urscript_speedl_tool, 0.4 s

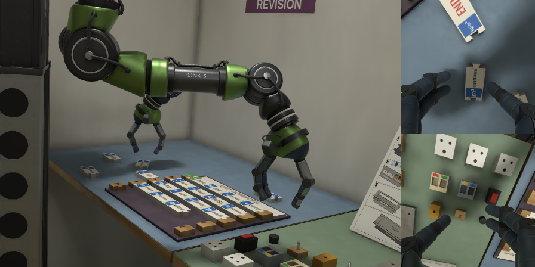R 189 315 964, -1 100 0, -83 -1 56, 52, tips 0 -35 146, 12 34 147, -12 34 147. L -152 385 1586, 3 100 0, -100 3 5, 51, tips 0 35 146, 12 -34 146, -12 -33 147. Base. Camera 449, 1 20 98, 100 -7 0

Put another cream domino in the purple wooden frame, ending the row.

speedl(in_tool([-0.001, 0.000, 0.000, 0.00, 0.00, 0.00]), a=5) # right
rq_move(150) # right
set_thumb([0.000, 0.000, 0.000]) # right
set_index([0.000, 0.000, 0.000]) # right
set_middle([0.000, 0.000, 0.000]) # right
speedl(in_tool([-0.028, 0.013, -0.001, -0.02, 0.01, -0.02]), a=5) # left
rq_move(150) # left
set_thumb([0.000, 0.000, 0.000]) # left
set_index([0.000, 0.000, 0.000]) # left
set_middle([0.000, 0.000, 0.000]) # left
set_base([0.000, 0.000, 0.000])
